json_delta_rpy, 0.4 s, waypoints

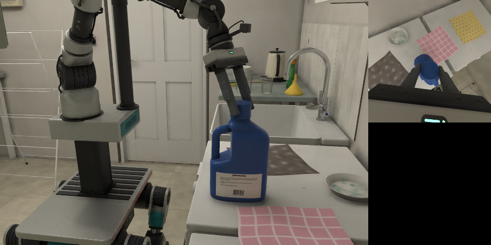R 221 583 272, 26 34 -90, 80 -60 0, 57. Camera 1060 571 504, -94 -17 -31, -17 99 -2

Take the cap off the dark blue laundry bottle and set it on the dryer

{"arm": {"position": {"x": -2.8, "y": 2.8, "z": -10.8}, "rotation": {"roll": -0.4, "pitch": 0.5, "yaw": 37.0}, "grip": 0.33}}
